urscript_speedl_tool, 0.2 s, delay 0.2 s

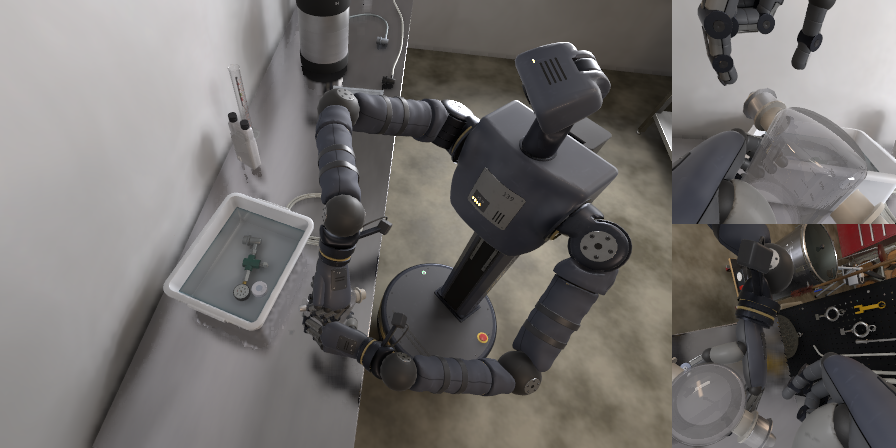R -26 740 302, -44 89 11, 28 25 -93, 37, tips 15 11 124, 15 83 126, 7 44 74, -10 40 66, -22 39 59. L -10 869 331, -25 60 76, 94 35 4, 72, tips 16 -3 124, 21 -89 125, 4 -91 125, -12 -93 121, -27 -89 109. Camera 1945, 1 83 55, 100 -1 0

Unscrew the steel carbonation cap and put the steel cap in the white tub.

speedl(in_tool([-0.001, 0.002, 0.131, 0.01, 0.06, -0.02]), a=5) # right
rq_move(150) # right
set_thumb([0.000, -0.006, 0.000]) # right
set_index([0.001, 0.008, 0.000]) # right
set_middle([0.000, 0.000, 0.000]) # right
set_ring([0.000, 0.000, 0.000]) # right
set_little([0.000, 0.000, 0.000]) # right
speedl(in_tool([0.000, 0.000, 0.000, 0.00, 0.00, 0.00]), a=5) # left
rq_move(102) # left
set_thumb([0.000, 0.000, 0.000]) # left
set_index([0.000, 0.000, 0.000]) # left
set_middle([0.000, 0.000, 0.000]) # left
set_ring([0.000, 0.000, 0.000]) # left
set_little([0.000, 0.000, 0.000]) # left
